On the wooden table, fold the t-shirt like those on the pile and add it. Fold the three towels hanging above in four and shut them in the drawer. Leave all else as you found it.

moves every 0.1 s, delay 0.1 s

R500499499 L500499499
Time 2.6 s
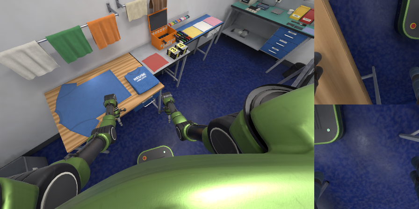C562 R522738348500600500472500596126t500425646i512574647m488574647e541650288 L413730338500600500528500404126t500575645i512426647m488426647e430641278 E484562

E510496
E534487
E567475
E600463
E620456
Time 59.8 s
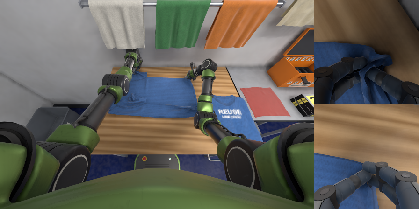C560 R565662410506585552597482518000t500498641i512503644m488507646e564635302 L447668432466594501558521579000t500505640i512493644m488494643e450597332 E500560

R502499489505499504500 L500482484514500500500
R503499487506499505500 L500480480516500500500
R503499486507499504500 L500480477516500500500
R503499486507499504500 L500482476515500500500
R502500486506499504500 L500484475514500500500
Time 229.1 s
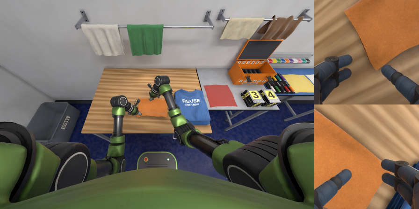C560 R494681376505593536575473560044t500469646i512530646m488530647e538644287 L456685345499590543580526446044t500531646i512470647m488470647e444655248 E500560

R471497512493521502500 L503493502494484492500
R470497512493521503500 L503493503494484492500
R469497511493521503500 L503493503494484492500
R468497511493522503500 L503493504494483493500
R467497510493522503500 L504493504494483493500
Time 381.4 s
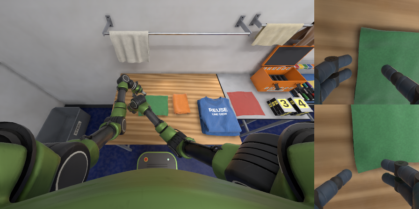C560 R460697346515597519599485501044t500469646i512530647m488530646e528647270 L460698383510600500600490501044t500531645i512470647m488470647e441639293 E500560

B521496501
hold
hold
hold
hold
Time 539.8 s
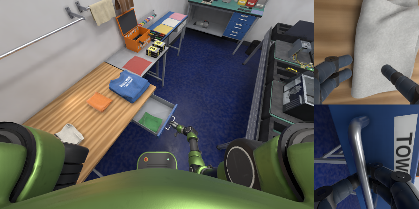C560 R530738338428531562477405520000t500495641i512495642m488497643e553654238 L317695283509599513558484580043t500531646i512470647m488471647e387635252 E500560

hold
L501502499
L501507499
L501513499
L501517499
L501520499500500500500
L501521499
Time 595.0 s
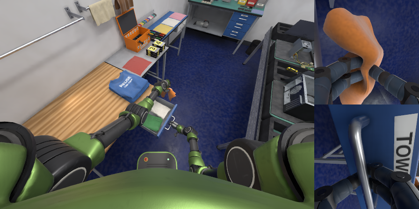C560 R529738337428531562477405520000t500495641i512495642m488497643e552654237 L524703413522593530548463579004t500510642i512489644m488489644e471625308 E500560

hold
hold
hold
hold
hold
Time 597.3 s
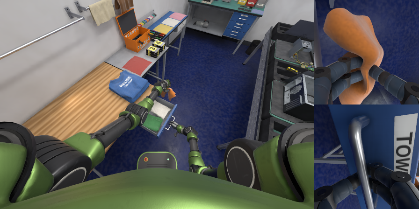C560 R529738337428531562477405520000t500495641i512495642m488497643e552654237 L524703413522593530548463579004t500510642i512489644m488489644e471625308 E500560

L497516494
L495519491
L494520490
L492519487501499500500
L491516485
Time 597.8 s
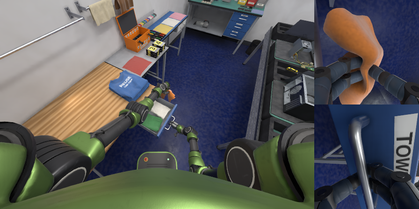C560 R529738337428531562477405520000t500495641i512495642m488497643e552654237 L523710411523592531548462579004t500510642i512489644m488489644e472623310 E500560

L489514482500500500500
L489510480
L488507479498500501500
L487505478
L486504478498500502500
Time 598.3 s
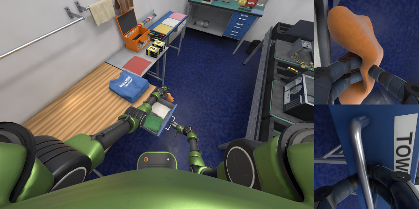C560 R529738337428531562477405520000t500495641i512495642m488497643e552654237 L520716405522593530548462579004t500510642i512489644m488489644e468630303 E500560

L486504477498500502500
L487503478498500502500
L487503478497500501500
L487502478497500501500
L487502478497500501500
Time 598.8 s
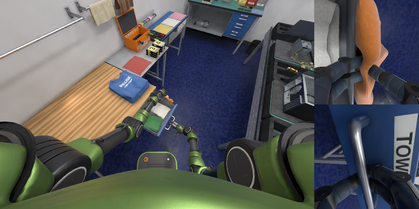C560 R529738337428531562477405520000t500495641i512495642m488497643e552654237 L515718397520594527549466581004t500510642i512489644m488489644e464639293 E500560

L487502477497500502500
L487503477497500502500
L487504477497500502500
L487505478497500502500m500520490
L488506479497500502500i500522489
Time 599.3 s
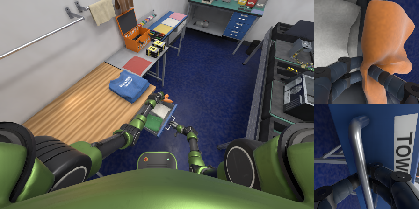C560 R529738337428531562477405520000t500495641i512495642m488497643e552654237 L510719389518595524549470582004t500510641i512489645m488489644e460644285 E500560

L488506479497500502500
L488506479497500502500
L488507479497500502500
L488507479497500502500
L488508480496500503500
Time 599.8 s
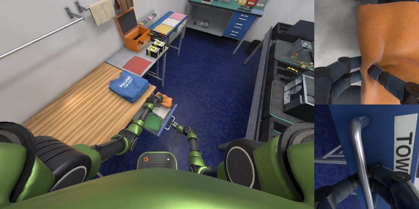C560 R529738337428531562477405520000t500495641i512495642m488497643e552654237 L505722381516597520550475583003t500510641i512488645m488489644e457648278 E500560

L488507480496500503500
L488508480496500503500
L488508480496500503500
L488509480495500503500
L488510480
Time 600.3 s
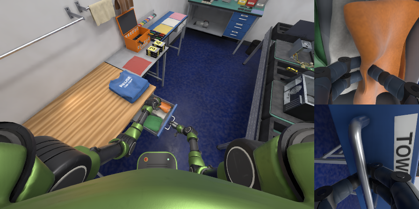C560 R529738337428531562477405520000t500495641i512495642m488497643e552654237 L501725374512598515551481584003t500509641i512488645m488489644e454650273 E500560

L489510481496500502500
L491510484497500502500
L493509487497500502500
hold
hold
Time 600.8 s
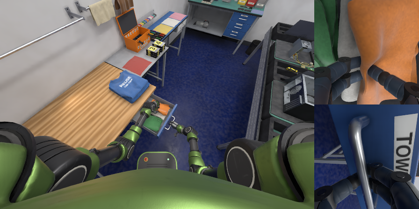C560 R529738337428531562477405520000t500495641i512495642m488497643e552654237 L497729367510599510551487585003t500509641i512488645m488489644e453651269 E500560

hold
L499500498
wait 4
L500500500
hold
hold
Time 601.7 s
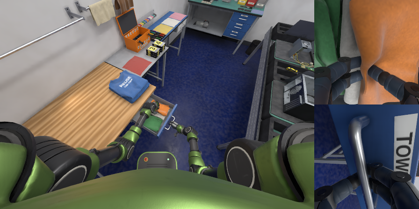C560 R529738337428531562477405520000t500495641i512495642m488497643e552654237 L496730366509599509551488585003t500509641i512488645m488489644e452651269 E500560

L500499500
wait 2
L499501497
L497503494
L495505491
L495505490
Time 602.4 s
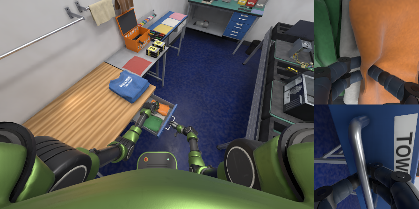C560 R529738337428531562477405520000t500495641i512495642m488497643e552654237 L496731366509599509551488585003t500509641i512488645m488489644e452651269 E500560

L496504492
hold
hold
hold
Li500522489m500520490
L499500498t500484492i500515493m500514494
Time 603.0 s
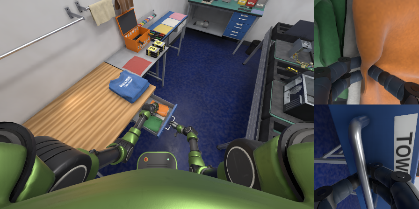C560 R529738337428531562477405520000t500495641i512495642m488497643e552654237 L495732364509599509551488585003t500509641i512488645m488489644e451652267 E500560

L499500497t500500501i500501499m500500499
L498500497t500511504i500493502m500492502
L498499496t500517504i500487502m500487502
L498498496t500513503i500491501m500491502
L499496497t500512501i500490500m500490501
L499493497t500504500i500496500m500496500
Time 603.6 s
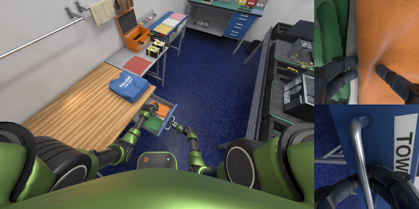C560 R529738337428531562477405520000t500495641i512495642m488497643e552654237 L494733363509599509551488585029t500524646i512478647m488478647e451652266 E500560

L499488498t500504500i500495500m500495500
L499483497t500502500i500496500m500496500
L498476498t500503500
L497470499
L495463500
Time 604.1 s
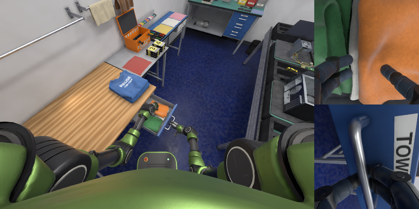C560 R529738337428531562477405520000t500495641i512495642m488497643e552654237 L494728362509599509551488585042t500530646i512471647m488471647e450653264 E500560

L493459501
L490456502
L487455503
L484456504
L483459503
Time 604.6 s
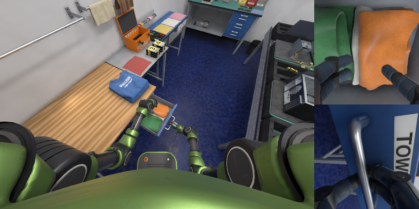C560 R529738337428531562477405520000t500495641i512495642m488497643e552654237 L491713363509599509551488585044t500531646i512470647m488471647e449653261 E500560

L486471502
hold
hold
L499497499
hold
